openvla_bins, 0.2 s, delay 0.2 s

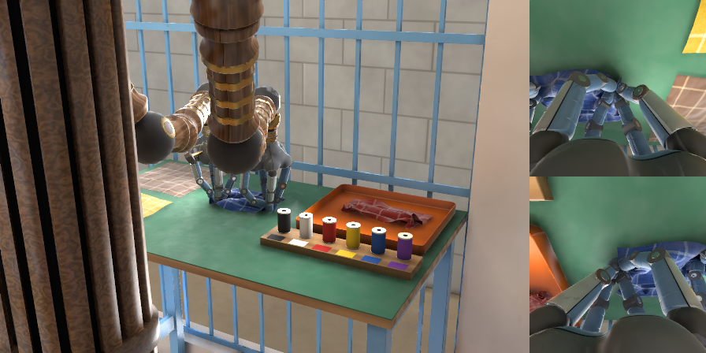R 10 74 1649, 4 94 34, -24 -32 92, 0, tips 0 -8 183, 18 0 168, 3 4 181, -10 -1 184. L -138 52 1726, 3 94 34, -97 11 -22, 0, tips 0 7 180, 19 3 171, 7 -13 180, -6 -4 182. Base. Camera 618, -2 -94 -33

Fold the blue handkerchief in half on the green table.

128 124 127 128 128 128 0 128 128 128 128 128 128 128 128 128 128 128 127 128 125 127 128 128 128 0 128 128 128 128 128 128 128 128 128 128 128 128 128 128 128
